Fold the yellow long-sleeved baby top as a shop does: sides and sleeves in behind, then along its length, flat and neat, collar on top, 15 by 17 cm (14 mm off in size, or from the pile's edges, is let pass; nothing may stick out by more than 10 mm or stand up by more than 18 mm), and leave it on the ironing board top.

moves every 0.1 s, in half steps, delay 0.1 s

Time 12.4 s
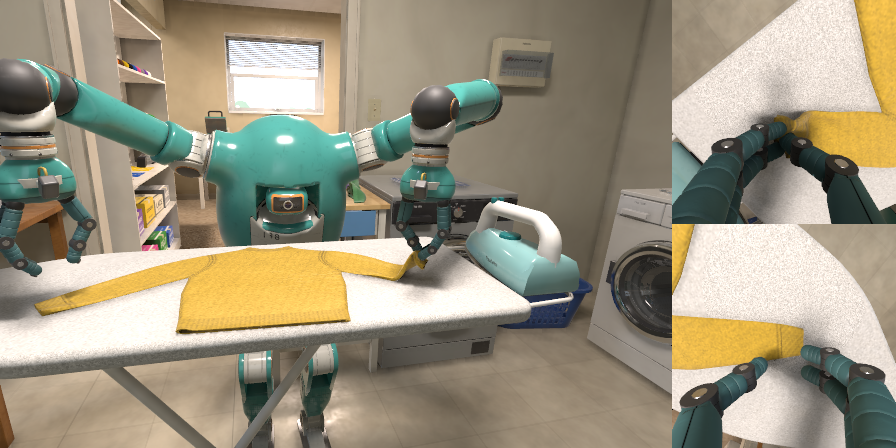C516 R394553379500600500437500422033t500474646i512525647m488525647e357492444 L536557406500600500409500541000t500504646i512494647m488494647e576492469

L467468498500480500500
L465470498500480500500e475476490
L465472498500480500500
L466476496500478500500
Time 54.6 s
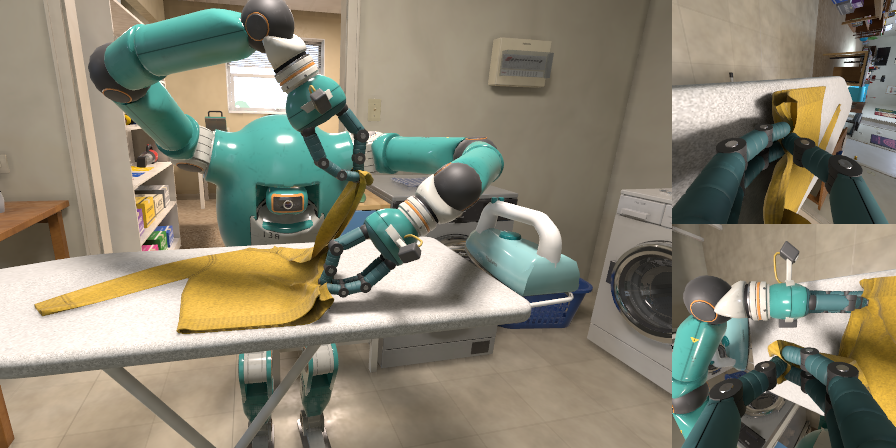C516 R504521397554584509418555481000t500495646i512506647m488506647e406486421 L497562381422561487439421490000t500507645i512498647m488495647e573522457

R507508497504504499500 L502502499500500504500
R504504499 L500498500
hold
hold
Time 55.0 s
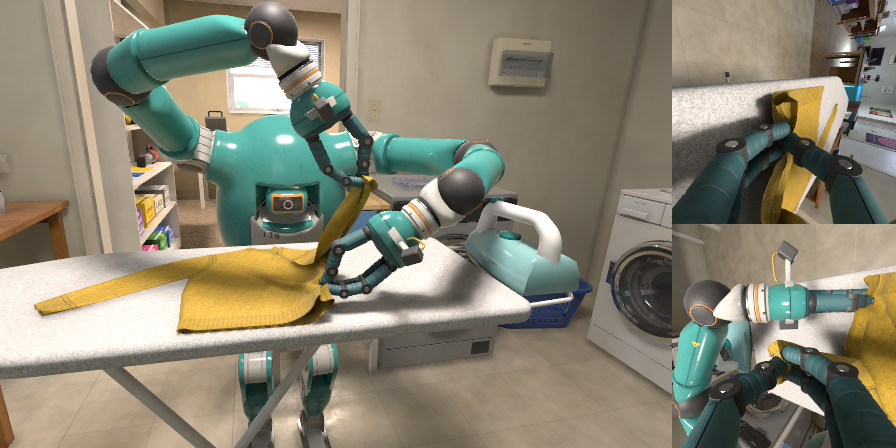C516 R506522396555583510418556484000t500495646i512506647m488506647e407487420 L497562381421559487442419490000t500507645i512498647m488495647e573523458

R500500500
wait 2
R501502502e500494504 L503502501
R502502506 L507506502501500497500e500492500
R503502507502502499500 L510508503500500496500
R504502509 L509504501500500494500
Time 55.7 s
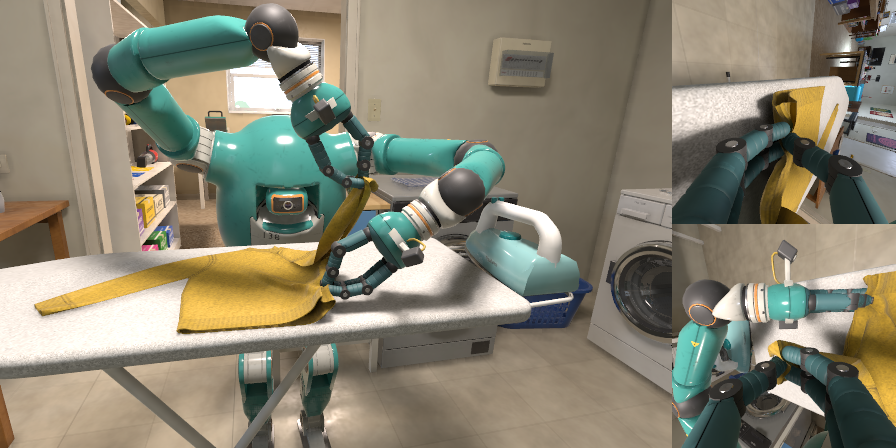C516 R506523397555583510418556484000t500495646i512506647m488506647e407486421 L498563382421560487441420490000t500507645i512498647m488495647e574523458

R504508509 L511512502502500493500
R504504509500502500500 L513508501502500493500
R504504509 L513510501502500493500
R504504509502502499500 L511508502502500493500
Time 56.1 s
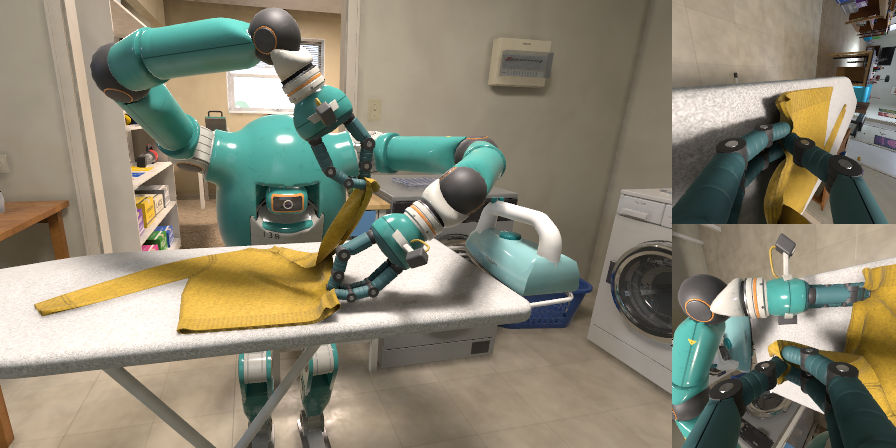C516 R507524399555583509418556485000t500495646i512506647m488506647e406485421 L500565382424564487437423489000t500507645i512498647m488495647e574521458

R503504507503502501500 L509508501
R502504506 L507506502500500496500
hold
R501500502
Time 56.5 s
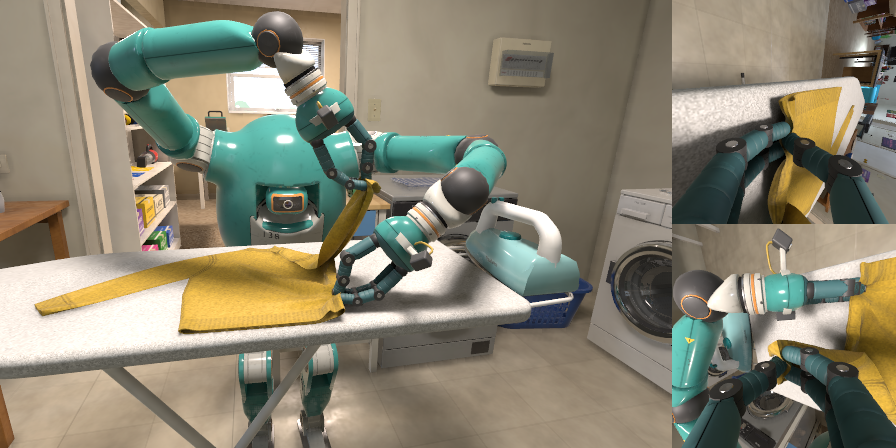C516 R508524400555583510418556487000t500495646i512506647m488506647e406485421 L502567382426567488434425489000t500507645i512498647m488495647e574520458

hold
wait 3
R501500502 Lt500477486i500519489m500519490
R501500504500502500500 Lt500494494i500501496m500503496
R501500504 Lt500515499i500482499m500484499
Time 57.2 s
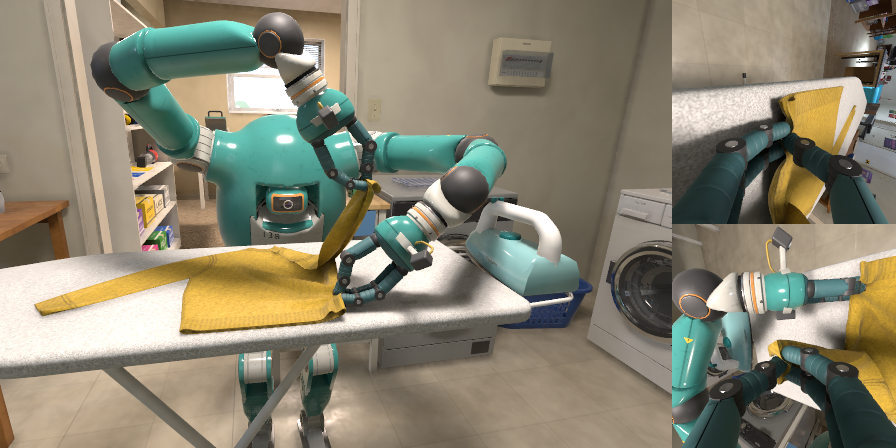C516 R508524401555583510418556487000t500495646i512506647m488506647e406485421 L502567382427567488434426489000t500507645i512498647m488495647e574520458

R501502504 L502498499t500522501i500479500m500480500
R501502504 L502496499499500498500t500524502i500475501m500476501
R501502504502500499500 L503496501t500512501i500486501m500487501
R504502505502502499500 L503500501t500504500i500492500m500491500
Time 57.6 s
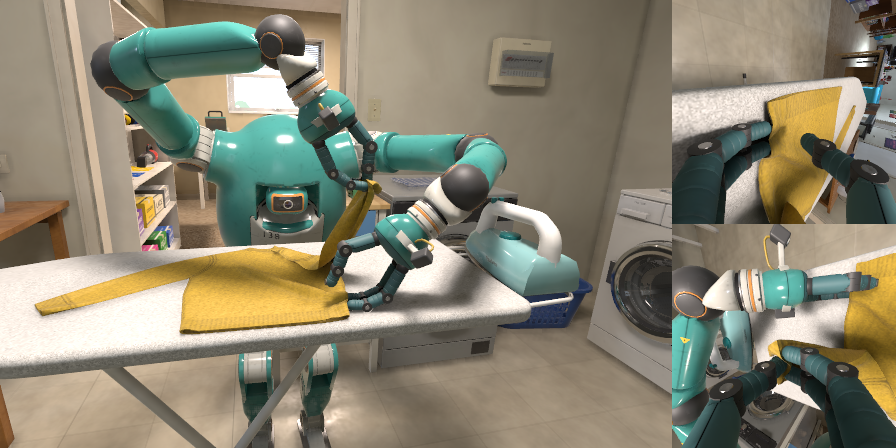C516 R508525402555583509418556488000t500495646i512506647m488506647e406485421 L502566382427567487433426489035t500528645i512476646m488476646e574520458

R504502505 L504502500502500499500i500495500m500494500
R505502507 L504500500t500499500m500494500
R505504507503502501500 L505498502i500496500
R505504507 L507496502501500497500m500496501
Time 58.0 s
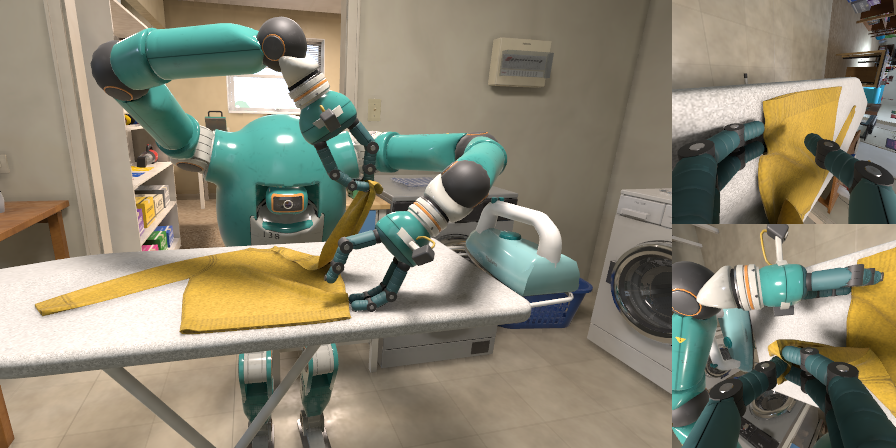C516 R509525403555583509418556489000t500495646i512506647m488506647e406485421 L503565382428568488433427489041t500529645i512472646m488471646e574519458

R505504507 L509494501
R505504509500502500500 L511490502i500501500m500501500
R507504508502504499500 L516488502i500502500m500503500
R508506510502504499500 L520486501
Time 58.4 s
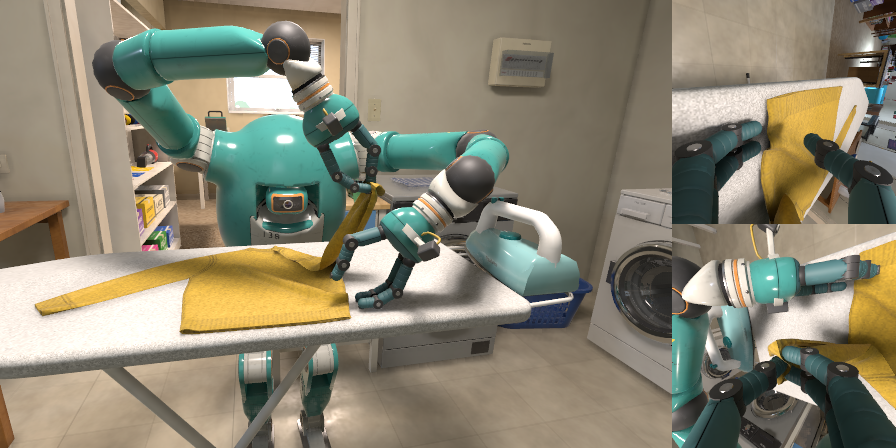C516 R510526405555583510418556491000t500495646i512506647m488506647e407484421 L505564383428569488432428488042t500529645i512470646m488469647e575518459

R507508512502504499500 L524484501m500502500
R509508512502504499500 L529482502i500501500
R509508512504504499500 L531480503499500498500
R511510511504504499500 L531480503
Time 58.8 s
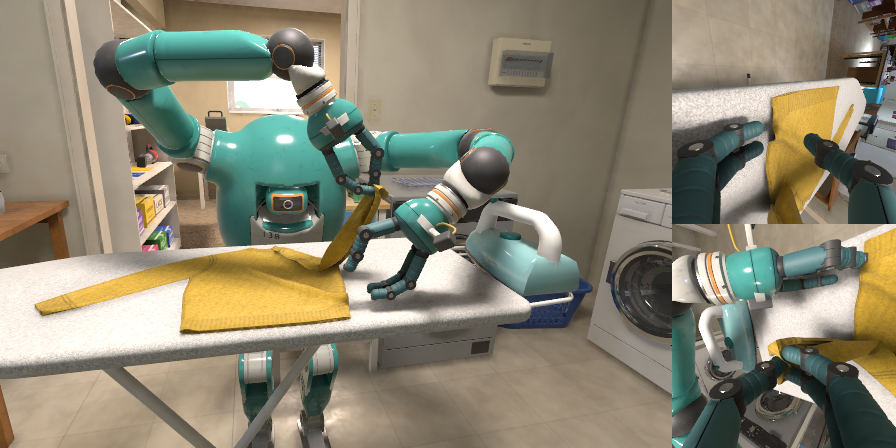C516 R512528407556582509418557495000t500495646i512506647m488506647e408484422 L511560383428569488432427488040t500529645i512472646m488471647e576517461

R511510511504504499500 L533478502
R513510510504504499500 L536478503
R514512509504504499500 L536474505501500497500
R516512509504506499500 L540470504500500494500
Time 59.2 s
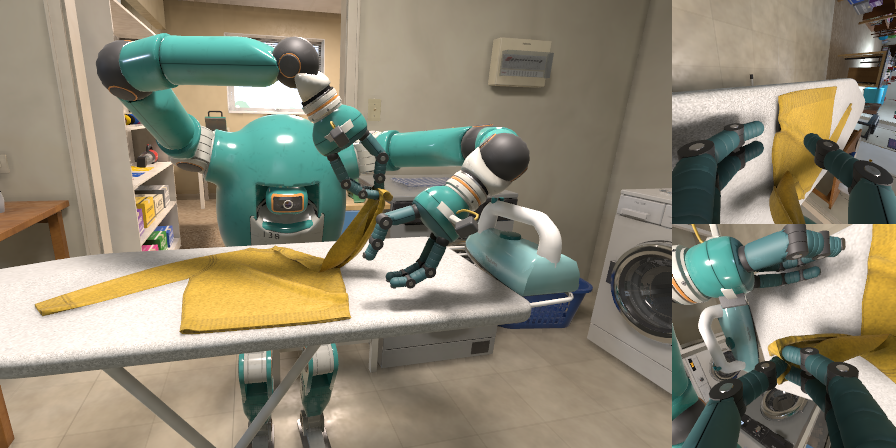C516 R514530409557581510418558499000t500495646i512506647m488506647e409484421 L518555384429570488431428488040t500529645i512472646m488471647e578515463

R516512507506506498500 L542466503501500491500
R519512504506506498500 L546462504500500489500
R520514501506508498500 L549458505501498487500
R522518502506508500500 L550456507501498485500e499466509
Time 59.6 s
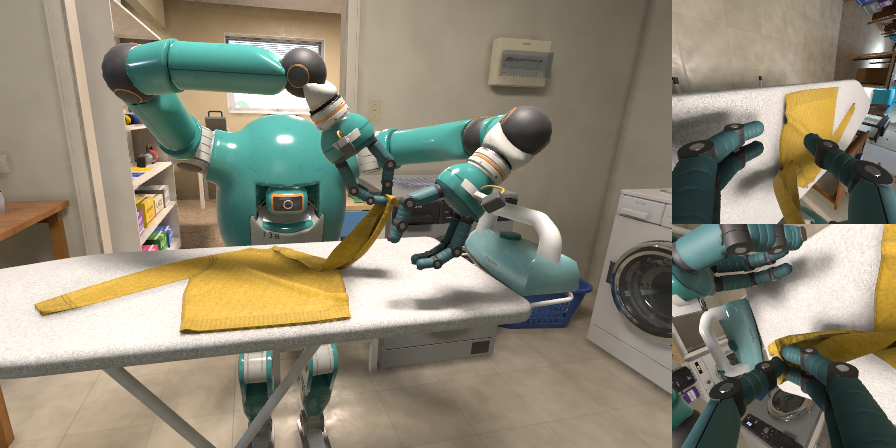C516 R518532411559580510419559504000t500495646i512506647m488506647e411486421 L528548385434574488427433488040t500529645i512472646m488471647e579511465

R524518501506510500500 L550456507501500485500e495462508
R526520501506510500500 L550456507501500485500
R527518498508510499500 L547458505501500485500
R527520498508510499500 L545462506502500484500
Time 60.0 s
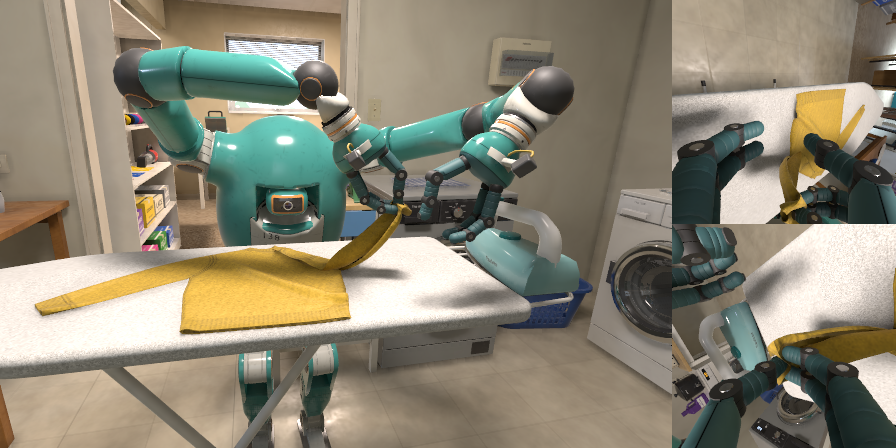C516 R523536411559580510420558512000t500495646i512506647m488506647e415487421 L538539386442580488421441487040t500529645i512472646m488471647e579504467

R525520497506510500500 L541466506502500484500
R521518498506508500500 L535470508503500486500
R521518498506508500500 L531474509501500487500
R520518497506508500500e520502503 L529476508502500489500
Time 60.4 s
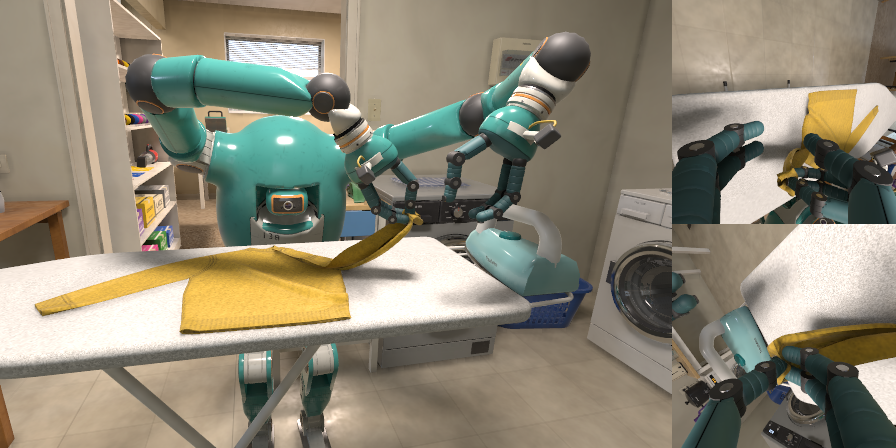C516 R529541410560579511421558522000t500495646i512506647m488506647e420490420 L548531388452587489414451486040t500529645i512472646m488471647e577499467

R518518495504508500500e519500504 L529476508502500489500
R515516494504508500500 L526478511502500489500
R514518497505508502500 L522482513502500489500
R513516495504506500500 L522482513503500490500
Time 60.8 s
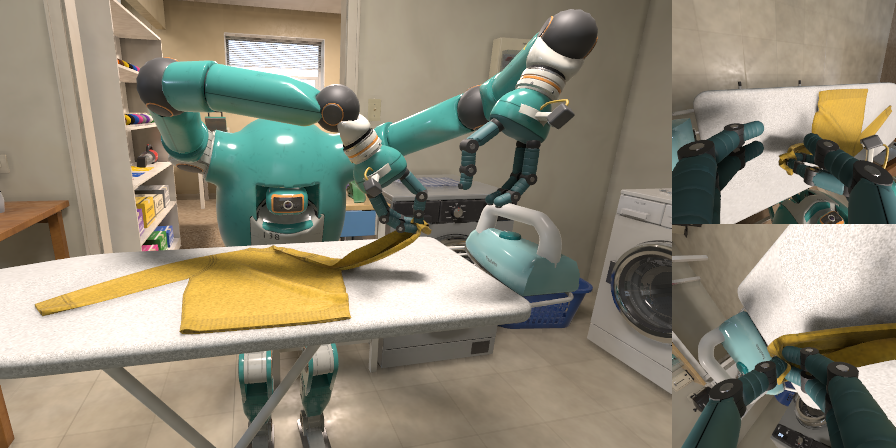C516 R532544409561579510422556528000t500495646i512506647m488506647e425491421 L554526390460591490410459485040t500529645i512472646m488471647e575495467

R515514494504506500500 L520482514503500490500
R512514493504506500500 L518484512503500490500
R512514493504506500500 L516486513503500490500
R510514494504506500500 L516488513503500490500
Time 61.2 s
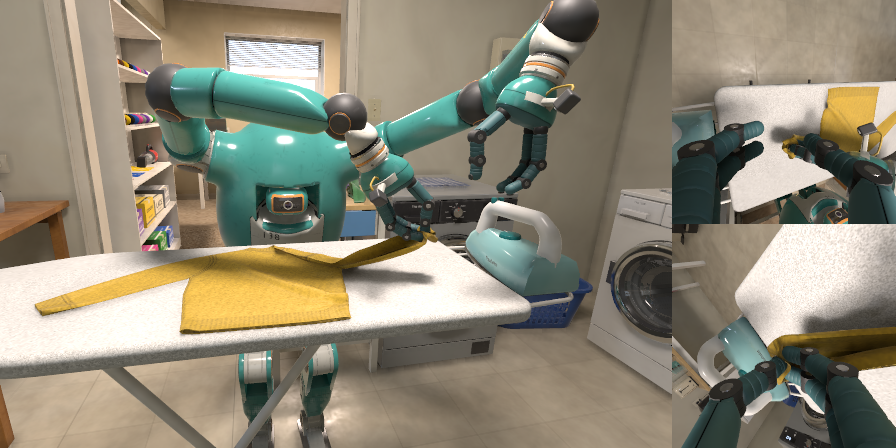C516 R535548408561579510423555534000t500495646i512506647m488506647e428493421 L558523393466594492408465485040t500529645i512472646m488471647e575492468

R510512494504506500500 L514488514501500491500
R509512495 L511490513502500493500
R509512495503504501500 L511492511502500493500
R508510493503504501500 L508492510502500493500
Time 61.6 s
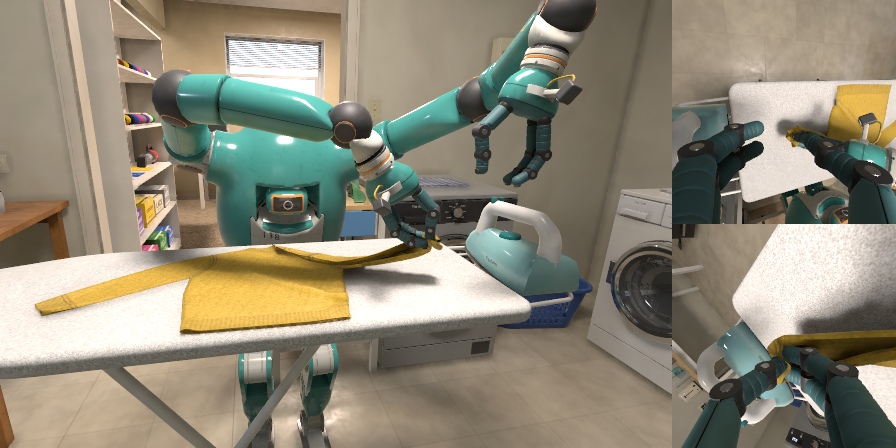C516 R537550407561579511424553538000t500495646i512506647m488506647e430495421 L561520396472596493406471484040t500529645i512472646m488471647e575490470

R507508495502504499500 L508492510502500495500
R503506497502502499500
hold
R500500500
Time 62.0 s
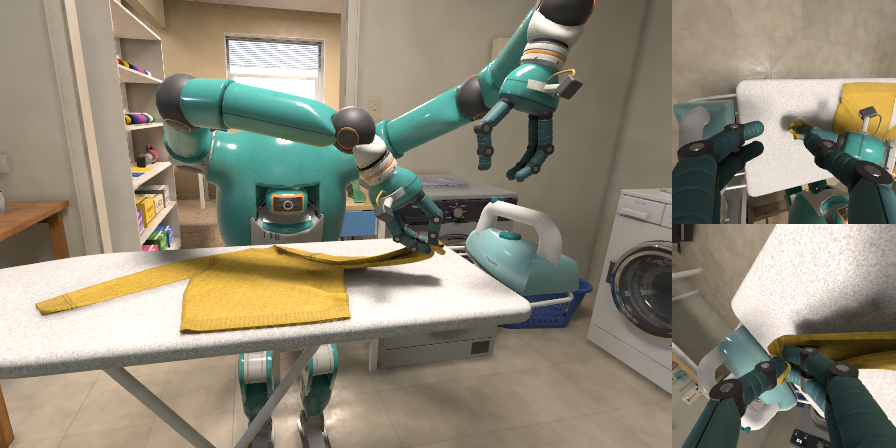C516 R538552406561579510425552540000t500495646i512506647m488506647e432497420 L562519398475597494405474484040t500529645i512472646m488471647e575489471

hold
hold
hold
R502502499 L497500510t500495500i500505500m500505500
R504506499501502502500 L495500521498502501500
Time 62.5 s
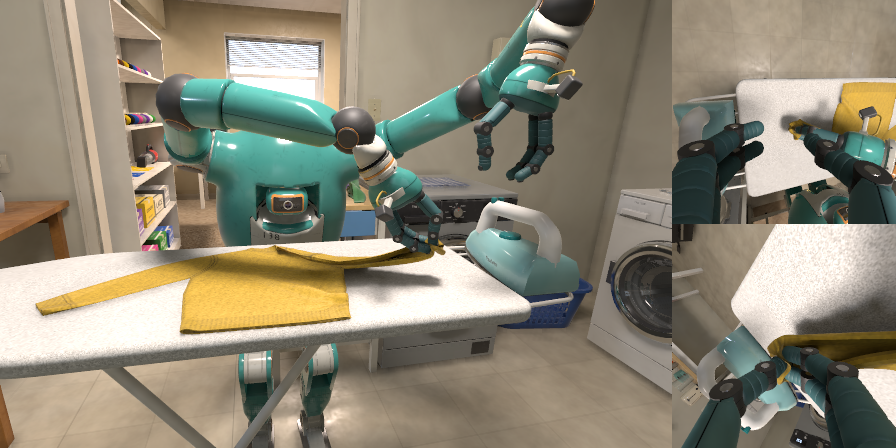C516 R538552406561579511425552540000t500495646i512506647m488506647e432497420 L562519398475597494405474484040t500529645i512472646m488471647e575489471

R506510498 L494500530496502501500t500495500i500505500m500505500
R506510500 L493500533t500495500i500505500m500505500
R506510498503502501500 L493500533499502503500t500495500i500505500m500505500
R505510496 L491500533497504503500t500495500i500505500m500505500
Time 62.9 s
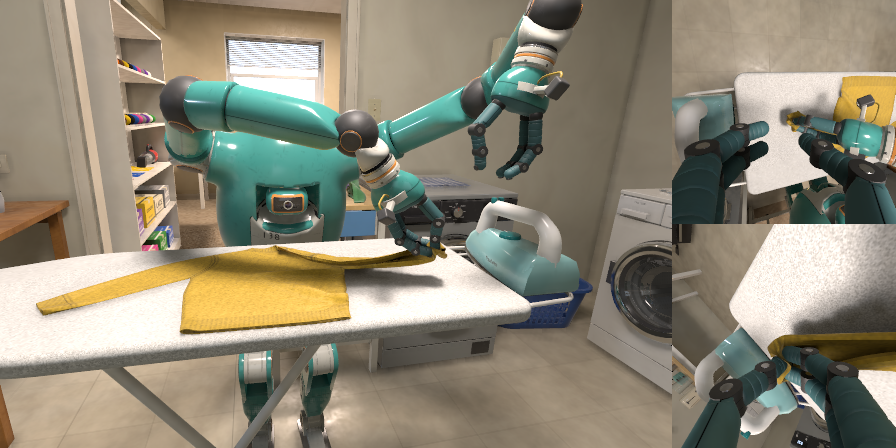C516 R539553406560579510425552541000t500495646i512506647m488506647e433498421 L561519402474596493405474485030t500524645i512477646m488477647e580490477

R506512498501502502500 L492502535t500495500i500505500m500505500
R506514500501502502500 L490502536497502503500t500495500i500505500m500505500
R507512497 L491502538495504504500t500495500i500505500m500505500
R507512495503504501500 L489504538495504504500t500495500i500505500m500505500
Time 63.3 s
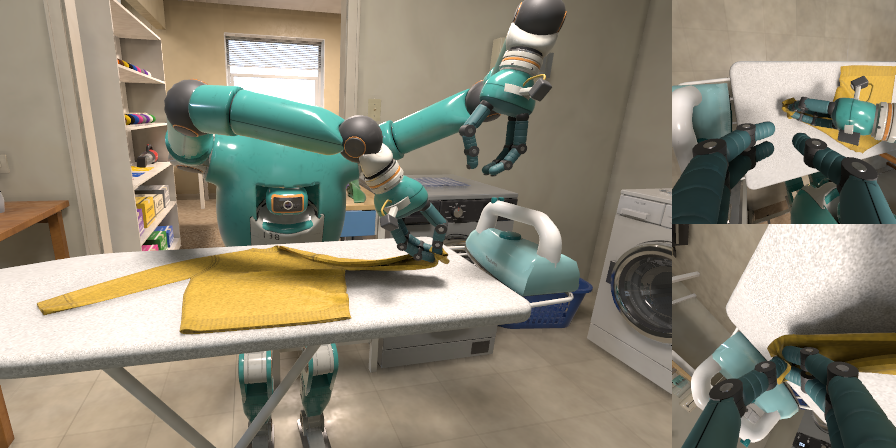C516 R541556405559580510425550543000t500495646i512506647m488506647e435499421 L559519410472596491405471488016t500516645i512484646m488483647e585491484

R507512497 L489504538497504503500t500495500i500505500m500505500
R508514499 L489504538497504503500t500495500i500505500m500505500e516498541
R507512497501502502500 L489504538495504504500t500495500i500505500m500506500e517502543
R506510498 L487504539493504505500t500495500i500505500m500506500
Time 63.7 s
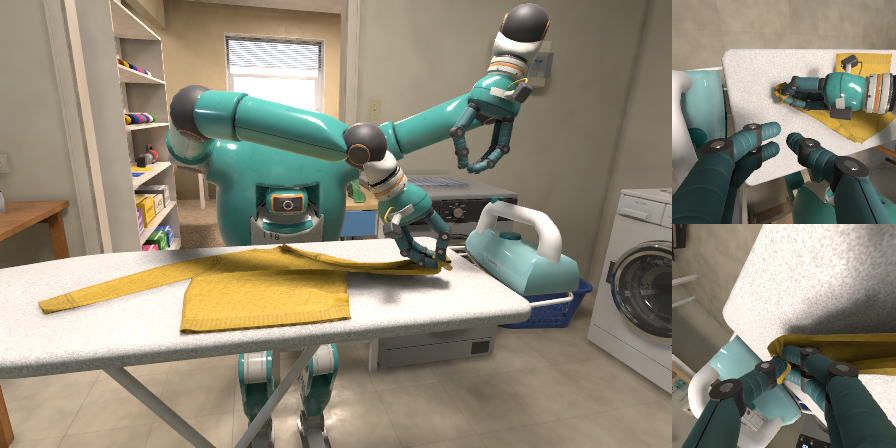C516 R542559405559580510425549545000t500495646i512506647m488506647e437501421 L557520419470595489405469492004t500510645i512489647m488489647e590492493

R506512498501502502500 L487506539495504504500i500505500m500505500
R506510498 L487506537495506504500t500496499i500503499m500503499
R506510498502502499500 L484508536493506505500t500488494i500509496m500510495
R506508498502502499500 L481510535493506505500t500480488i500515492m500516491
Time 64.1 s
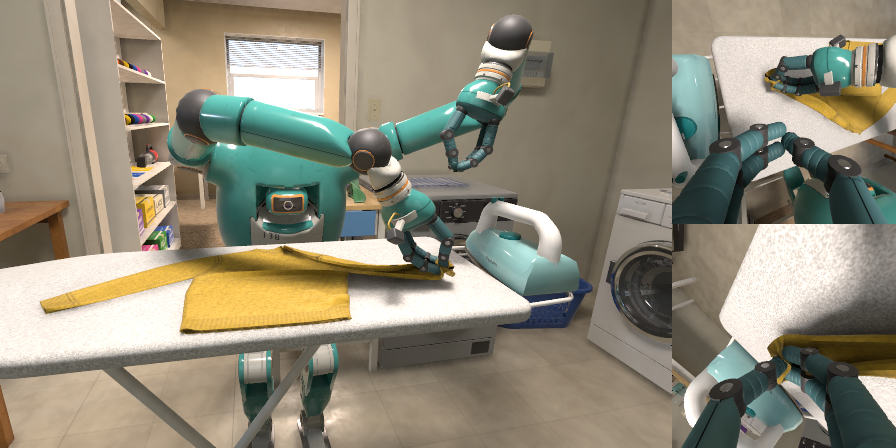C516 R543561404558581510425548546000t500495646i512506647m488506647e440503422 L554521427467593486406466496000t500506645i512494647m488495647e593494502

R504506499501502502500 L472514534491506505500t500479487i500517491m500517491
R504506499 L464520535491506505500t500486493i500511495m500511495
L457524534492506507500t500494497i500505498m500506498
L451528529490508508500t500501500i500500501m500501500
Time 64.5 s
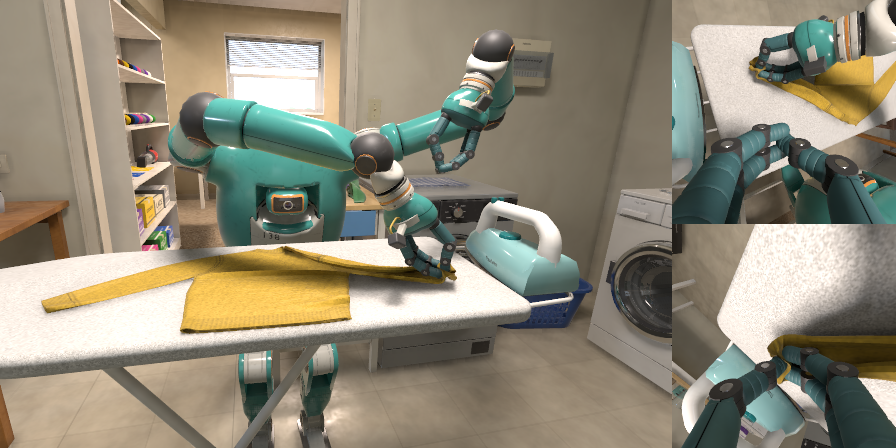C516 R544563404558581510426547548000t500495646i512506647m488506647e441504422 L548524434463591481407462503000t500501643i512497645m488497645e596497511

L446532527490508506500t500502500i500499500m500499500
L443534524490508506500i500499500
L441536520490506506500
L442534516490506506500
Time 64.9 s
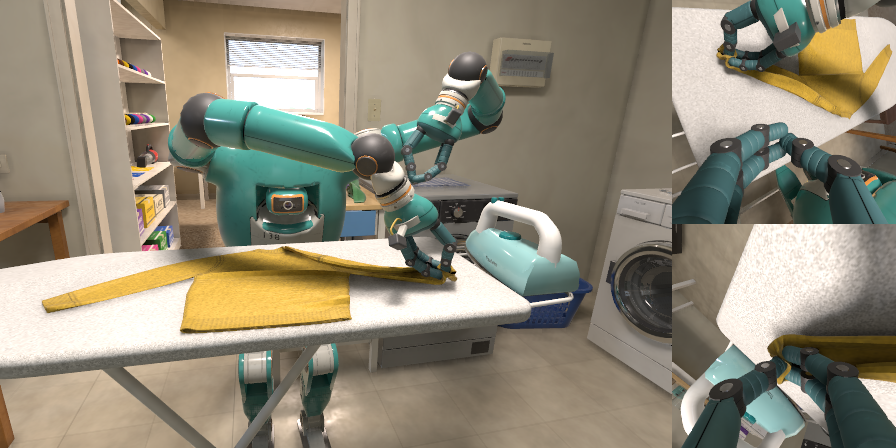C516 R544563404558581510426547548000t500495646i512506647m488506647e441504422 L538530440458588478409459510000t500504644i512496646m488496646e597499516

L444532511491506505500
L448530505493506503500
L452528499493506503500
L455526496493504503500t500499500m500501500
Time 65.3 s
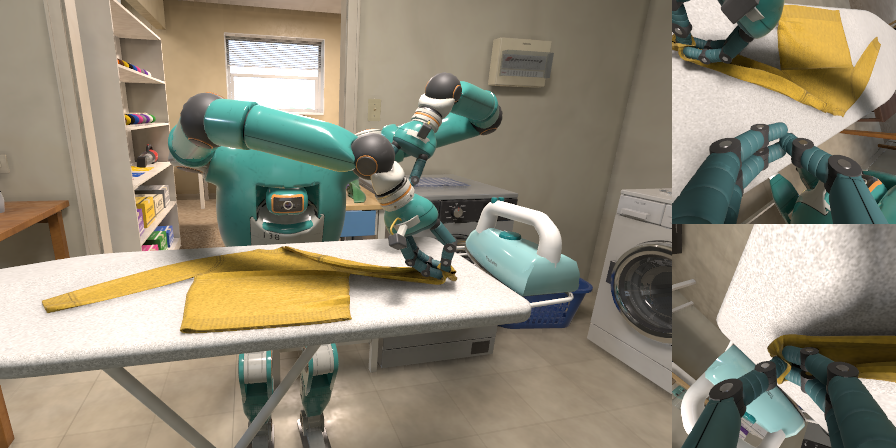C516 R544563404558581510426547548000t500495646i512506647m488506647e441504422 L524538442453584473412457518000t500504644i512495646m488496646e597499516

L457524495495504504500
L458520492495504504500i500501500e496492474
L460520492494502502500e493490471
R500502500 L459520494494502502500
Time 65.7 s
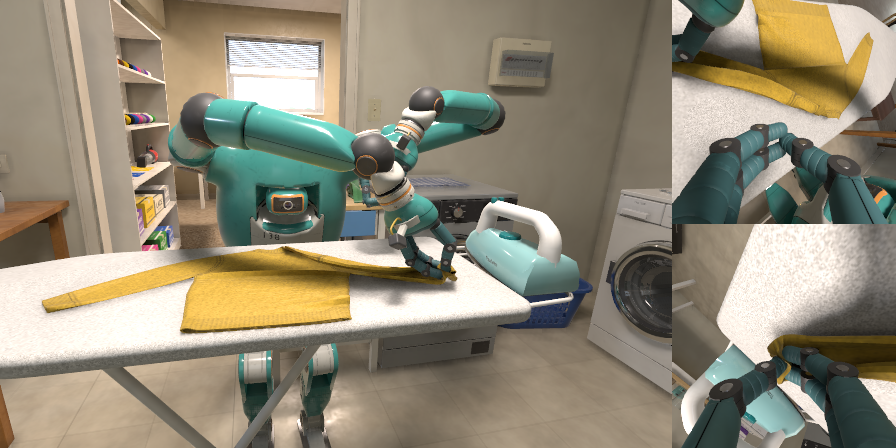C516 R544563404558581510426547547000t500495646i512506647m488506647e441504422 L514543441450582471413456523000t500504644i512495646m488496646e596499511

L459520494496502501500
L463518493496502501500
L463516493496502501500
L466516494498502501500
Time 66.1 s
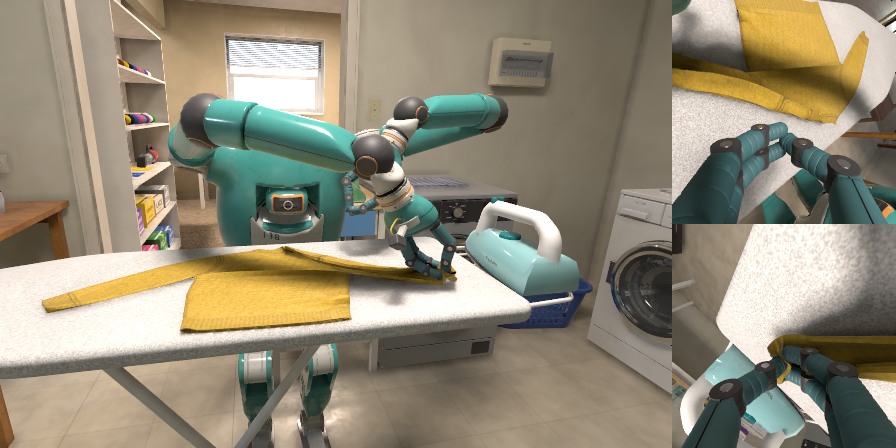C516 R544563404558581510426547548000t500495646i512506647m488506647e441504422 L506547440449580469414456525000t500504644i512496646m488496646e595497503

L467516493498502501500
L467514493498502501500
L470514494498502501500
L473512496498502501500
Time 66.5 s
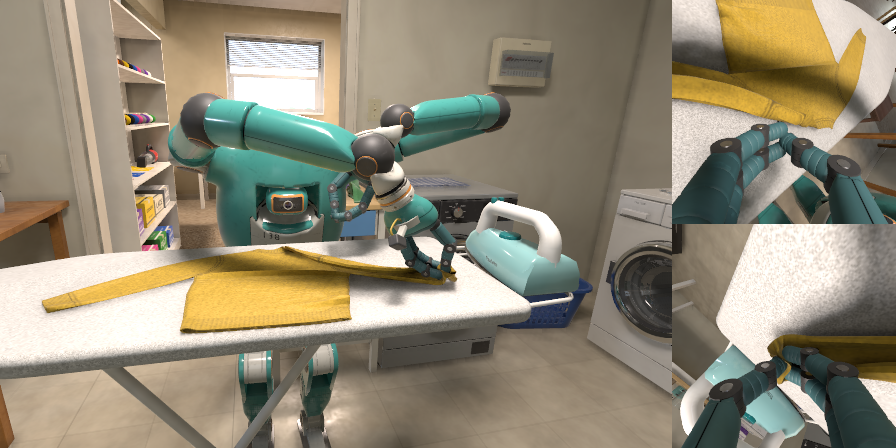C516 R544563404558581510426547548000t500495646i512506647m488506647e441504422 L498551438448580469415456527000t500504644i512496646m488496646e592497495

L474510495
L479508495e486492475
L488506496
L496500500498500501500
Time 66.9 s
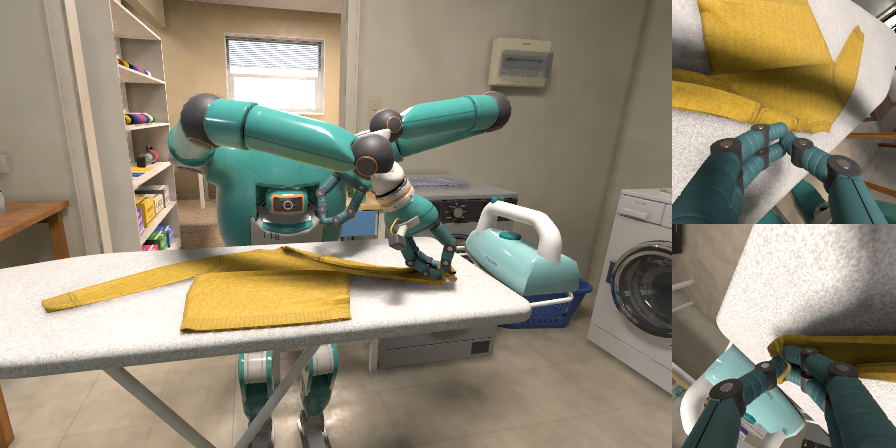C516 R544563404558581510426547547000t500495646i512506647m488506647e441504422 L493553437448579469415456529000t500504644i512496646m488496646e590496488

hold
hold
R500502500501502502500
R499506503500502506500
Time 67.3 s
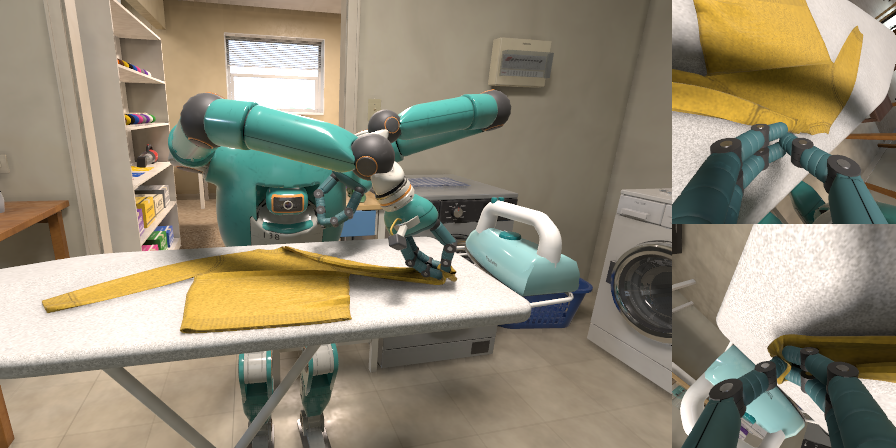C516 R544563404558581510426547547000t500495646i512506647m488506647e441504422 L492553437448579468415456529000t500504644i512496646m488496646e589496488

R497508503497500510500
R496508501498500511500
R496508501498500511500
R497506503499500509500
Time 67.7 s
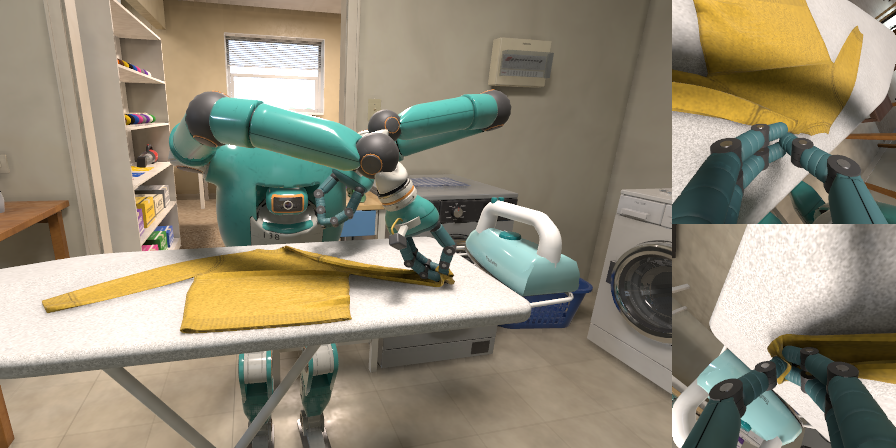C516 R544565404553584509423543548000t500495646i512506647m488506647e443504423 L492553437448579468415456529000t500504644i512496646m488496646e589496488

hold
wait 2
Rt500525484i500481490m500481489
R500502500t500507493i500496495m500496495 Lt500498500m500502500
Rt500486498i500513499m500513499
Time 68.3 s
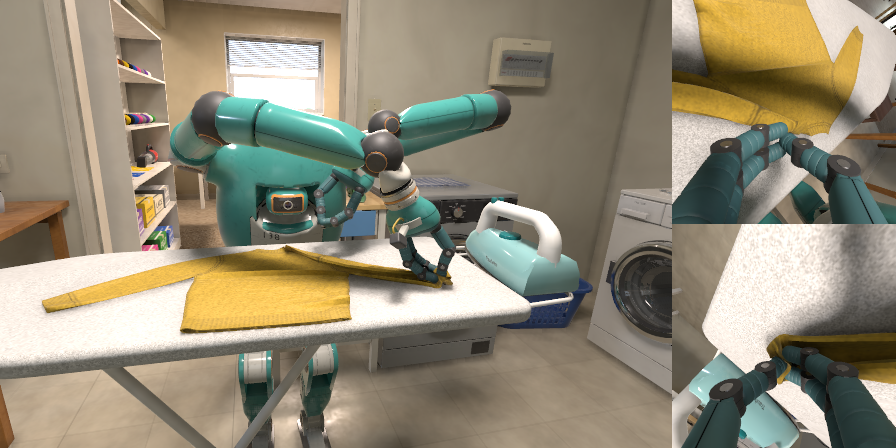C516 R543565405549587509422540548000t500495646i512506647m488507647e445503424 L492553437448579468415456529000t500504644i512496646m488496646e589496488

Rt500479500i500519500m500519500 Lm500502499
Rt500477501i500520501m500520501 Lt500499500
Rt500488501i500512501m500511501 Lt500500499m500501500
Rt500497500i500510502m500503500 Lm500501500
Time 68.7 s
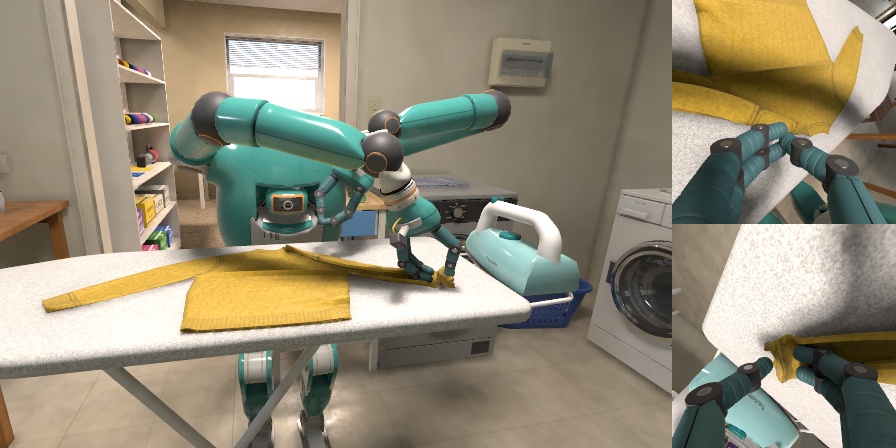C516 R543565404550586509422540548027t500476645i512519645m488522646e445503424 L492553437448579468415456529000t500504645i512495646m488496646e589496488

R500502500i500509502
Ri500510502 Lt500498499i500502499m500502499
R500504500i500510502
R502504499i500510502 Lt500498500
Ri500510503
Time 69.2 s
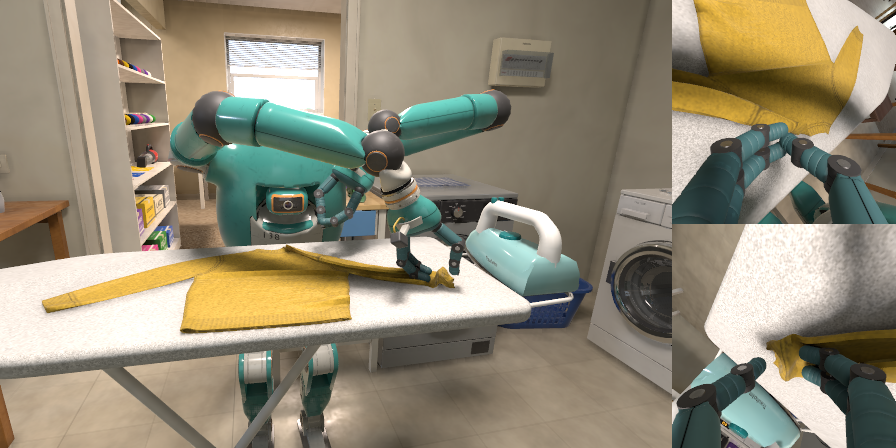C516 R544565404550586508422540548034t500473645i512523645m488526646e445503424 L492553437448579468415456529000t500504644i512496646m488496646e589496488

R502506499i500510503
R504506499i500510503 Li500501500m500501500
R504506499 Lt500499500
R506508498
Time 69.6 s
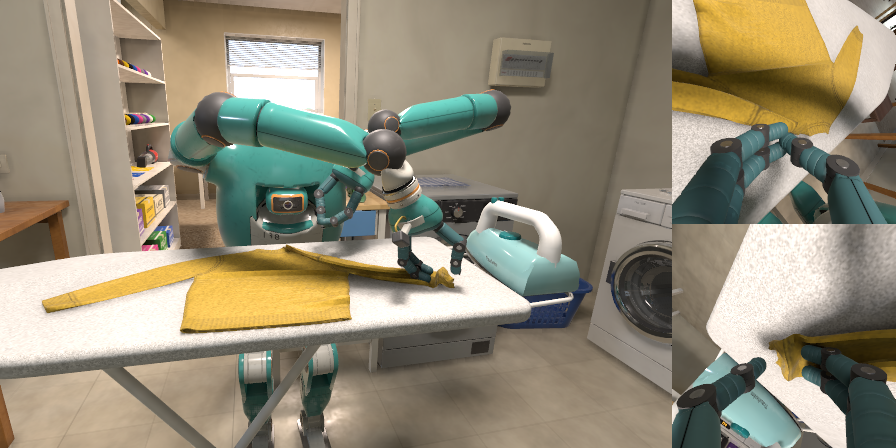C516 R544565404549586508422540548035t500473645i512525646m488526646e446504425 L492553437448579468415456529000t500504645i512496646m488496647e589496488

R507508497 Lt500500499
R509510496 Li500501500m500501500
R513510495 Lm500501499
R517510494i500504502 Lt500498499i500502499m500501499
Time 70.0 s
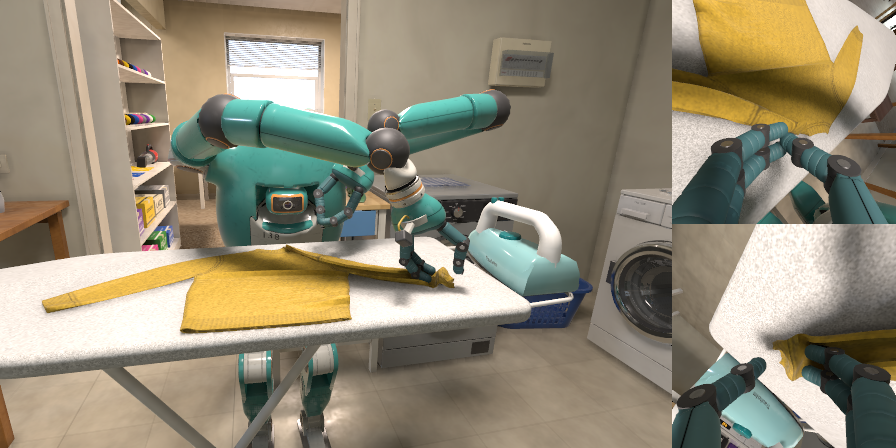C516 R545564403549587508422540548037t500473645i512530647m488526646e448505426 L492553437448579468415456529000t500505645i512496646m488496647e589496488

R519510493i500502502 Lm500502499
R520508490i500500501 Lt500497500
R520508490i500499501
R516506492i500498501
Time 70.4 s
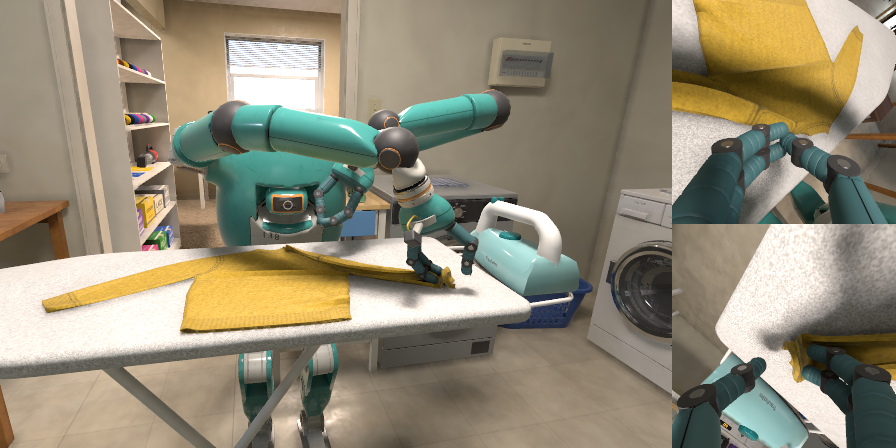C516 R548564402549587509421539548038t500473645i512531648m488526646e452507428 L492553437448579468415456529000t500504645i512496646m488496646e589496488

R512502493i500497500 Lt500499500i500501500m500501500
R509498496i500496500 Lt500500499
R506492498i500496500 Lt500501500i500501500m500501500
R502482499499498498500i500496499
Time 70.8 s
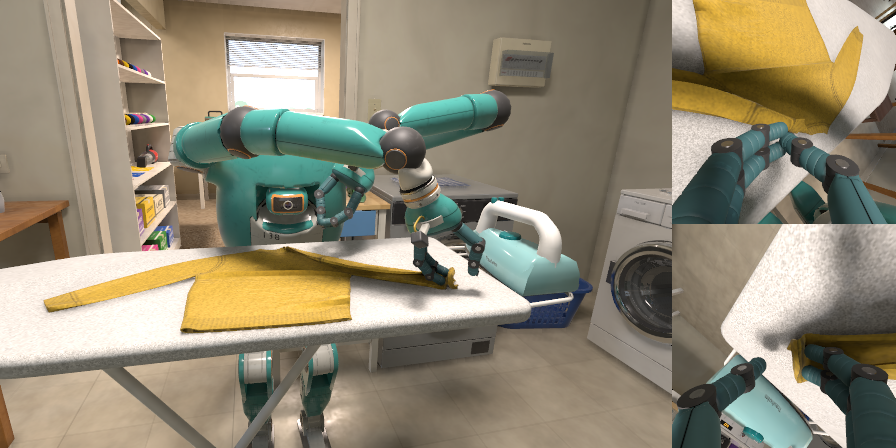C516 R550563401549587509421539548037t500473645i512528648m488526646e455509430 L492553437448579468415456529000t500504645i512496647m488496647e589496488

R500472500497498499500 Lt500499500m500502499
R500466500 Lm500501499
R498466501498498501500
R498466501
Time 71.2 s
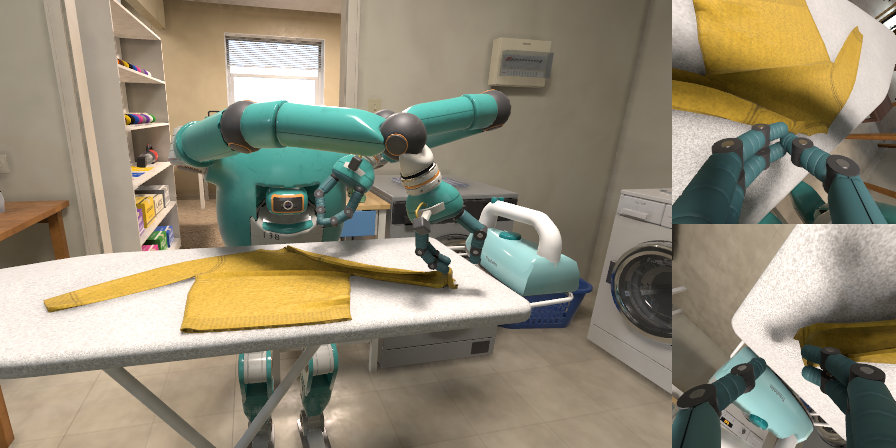C516 R550557401549587508421540546035t500473645i512525647m488526646e456507430 L492553437448579468415456529000t500504645i512496647m488496647e589496488

R496470501500496500500
R496476500497496499500
R489480498497494499500
R478482498496494501500
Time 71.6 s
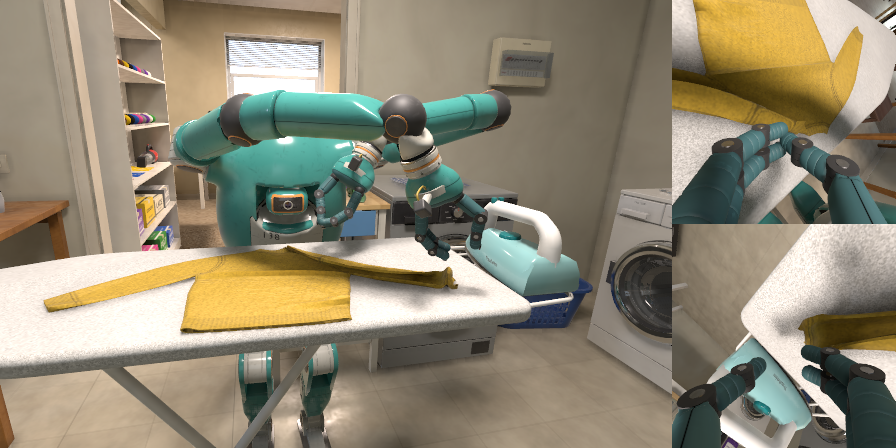C516 R550551401549587508420541543035t500473645i512525647m488526646e455504431 L492553437448579468415456529000t500504645i512496647m488496647e589496488

R467484498495492504500
R457484495495490504500
R446484493496488506500
R437484492494488507500
